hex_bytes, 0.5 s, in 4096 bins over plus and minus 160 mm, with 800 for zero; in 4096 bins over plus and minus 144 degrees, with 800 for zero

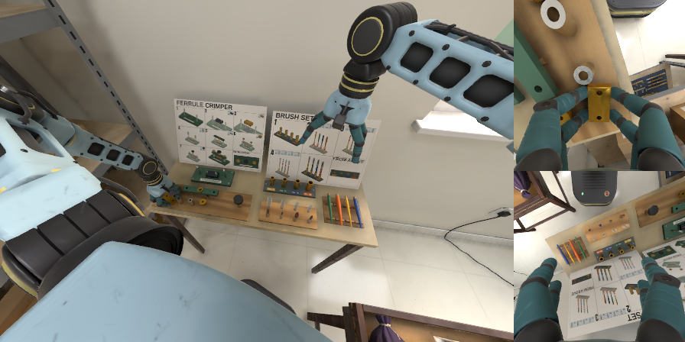R 184 293 320, 0 100 0, -86 0 51, 112, tips 19 -66 131, 19 66 131, -19 66 131, -19 -66 131. L -368 639 360, 0 100 0, -54 0 -84, 25, tips 19 20 130, 19 -21 131, -19 -21 131, -19 20 131. Base. Camera 662, 0 78 62, 100 0 0

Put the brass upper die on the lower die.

80080080080080080000080080080080080080080080080080080080081E7B56037FF8017F5EAB8007E87F88008287EE8008227EC8007DF7F2800800800
